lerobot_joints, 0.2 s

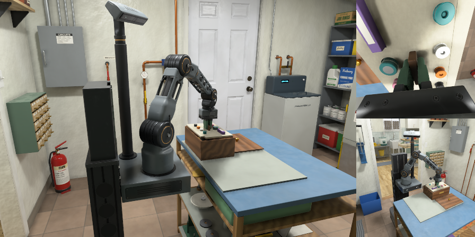R joints -39 23 103 0 55 -52, 405 278 149, -3 -2 -100, -100 -1 3, 12. Torso joints 470. Base. Camera -107 -965 561, 25 93 -26, 96 -26 -1
{"j1.pos": -38.7, "j2.pos": 23.0, "j3.pos": 103.4, "j4.pos": 0.4, "j5.pos": 55.4, "j6.pos": -52.2, "grip.pos": 13, "t1.pos": 469.7, "forward.pos": 0.0, "left.pos": 0.0, "turn_left.pos": 0.0}

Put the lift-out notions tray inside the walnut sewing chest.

{"j1.pos": -38.3, "j2.pos": 22.7, "j3.pos": 103.9, "j4.pos": 1.2, "j5.pos": 54.5, "j6.pos": -53.1, "grip.pos": 0, "t1.pos": 469.9, "forward.pos": 0.0, "left.pos": 0.0, "turn_left.pos": 0.0}
